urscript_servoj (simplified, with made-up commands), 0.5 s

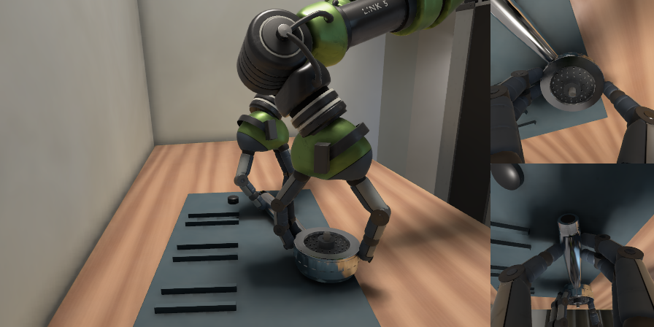R joints -41 30 33 -25 -23 -121, 528 193 36, -4 29 -96, -99 -14 0, 20, tips 0 -20 144, 12 17 146, -12 17 146. L joints 12 21 53 -30 -100 -49, 504 367 49, 0 -1 -100, -78 62 -1, 74, tips 0 47 145, 12 -44 147, -12 -45 147. Torso joints 780. Camera 671 728 268, -18 -94 -29, -98 19 -4
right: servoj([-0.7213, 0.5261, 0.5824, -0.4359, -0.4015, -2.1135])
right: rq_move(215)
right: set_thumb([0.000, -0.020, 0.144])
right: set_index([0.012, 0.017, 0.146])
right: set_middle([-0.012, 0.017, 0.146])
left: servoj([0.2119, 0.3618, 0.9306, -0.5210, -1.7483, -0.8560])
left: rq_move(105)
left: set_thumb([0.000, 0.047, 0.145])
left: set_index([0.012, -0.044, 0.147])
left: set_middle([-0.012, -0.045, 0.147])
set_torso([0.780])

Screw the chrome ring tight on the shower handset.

right: servoj([-0.7206, 0.5248, 0.5820, -0.4396, -0.4015, -2.1122])
right: rq_move(246)
right: set_thumb([0.000, 0.004, 0.134])
right: set_index([0.012, -0.005, 0.136])
right: set_middle([-0.012, -0.002, 0.138])
left: servoj([0.1790, 0.1642, 1.2095, -0.7097, -1.2924, -1.5960])
left: rq_move(142)
left: set_thumb([0.000, 0.030, 0.144])
left: set_index([0.012, -0.030, 0.146])
left: set_middle([-0.012, -0.030, 0.145])
